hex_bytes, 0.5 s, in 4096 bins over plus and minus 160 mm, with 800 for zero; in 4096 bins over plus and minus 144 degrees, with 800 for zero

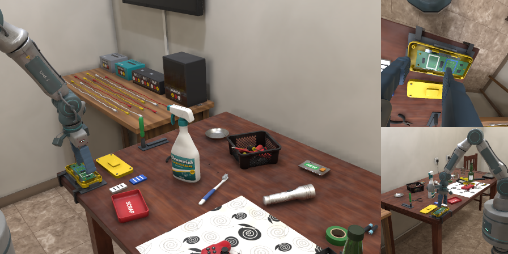R -425 707 1280, -1 98 20, -60 -17 78, 70. Base. Camera 780, -2 42 91, 100 5 0

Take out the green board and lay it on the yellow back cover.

81E7CB8EC801800807390800800800
